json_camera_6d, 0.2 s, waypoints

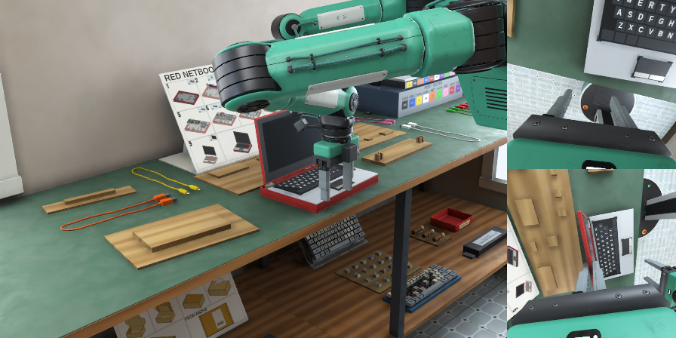R 117 -157 1593, 15 96 23, 71 6 -70, 7. L 189 48 1389, 4 94 33, 69 -26 67, 74. Base. Camera 582, -3 -94 -34
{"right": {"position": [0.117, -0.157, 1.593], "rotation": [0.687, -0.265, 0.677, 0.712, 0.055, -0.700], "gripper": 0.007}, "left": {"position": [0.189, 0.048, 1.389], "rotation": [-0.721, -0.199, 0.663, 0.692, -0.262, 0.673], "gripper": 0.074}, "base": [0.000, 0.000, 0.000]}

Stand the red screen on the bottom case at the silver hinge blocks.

{"right": {"position": [0.118, -0.155, 1.595], "rotation": [0.682, -0.264, 0.682, 0.716, 0.052, -0.696], "gripper": 0.031}, "left": {"position": [0.190, 0.048, 1.389], "rotation": [-0.723, -0.209, 0.659, 0.690, -0.268, 0.672], "gripper": 0.074}, "base": [0.000, 0.000, 0.000]}
